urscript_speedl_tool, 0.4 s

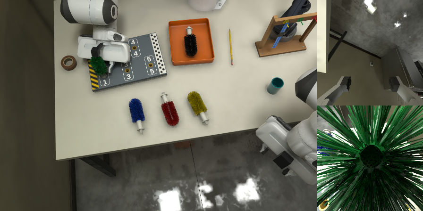R -269 955 533, -13 54 -83, -99 0 15, 33. L 295 843 151, -34 91 -24, 66 5 -75, 70. Camera 1013, -5 93 37, 100 6 0

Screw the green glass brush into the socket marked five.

speedl(in_tool([0.003, 0.000, 0.002, -0.05, -0.01, 0.03]), a=5) # right
rq_move(149) # right
speedl(in_tool([0.000, 0.000, 0.000, 0.00, 0.00, 0.00]), a=5) # left
rq_move(31) # left
